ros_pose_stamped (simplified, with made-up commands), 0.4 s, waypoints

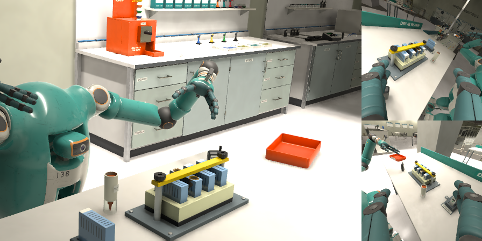R 235 -256 320, 70 62 -35, 69 -72 11, 126, tips 0 -75 146, 12 74 147, -12 74 147. L 444 278 244, 28 -90 -35, -85 -40 34, 126, tips 0 75 145, 12 -74 147, -12 -74 147. Base. Camera 1183 -1128 676, -47 83 -30, 86 51 7
right_pose: {position: {x: 0.2352, y: -0.2558, z: 0.3197}, orientation: {x: -0.752, y: -0.335, z: -0.543, w: 0.168}}
right_gripper: {position: 0.1261}
right_thumb: {thumb_x: 0.0000, thumb_y: -0.0749, thumb_z: 0.1456}
right_index: {index_x: 0.0115, index_y: 0.0736, index_z: 0.1467}
right_middle: {middle_x: -0.0115, middle_y: 0.0736, middle_z: 0.1467}
left_pose: {position: {x: 0.4444, y: 0.2780, z: 0.2445}, orientation: {x: 0.739, y: -0.357, z: 0.391, w: 0.418}}
left_gripper: {position: 0.1261}
left_thumb: {thumb_x: 0.0000, thumb_y: 0.0751, thumb_z: 0.1454}
left_index: {index_x: 0.0115, index_y: -0.0741, index_z: 0.1465}
left_middle: {middle_x: -0.0115, middle_y: -0.0741, middle_z: 0.1465}
base: {forward: 0.0000, left: 0.0000, turn_left: 0.000}

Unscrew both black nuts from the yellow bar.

right_pose: {position: {x: 0.2354, y: -0.2559, z: 0.3198}, orientation: {x: -0.752, y: -0.335, z: -0.543, w: 0.168}}
left_pose: {position: {x: 0.4445, y: 0.2778, z: 0.2449}, orientation: {x: 0.738, y: -0.357, z: 0.391, w: 0.418}}
base: {forward: 0.0333, left: 0.0606, turn_left: -0.097}
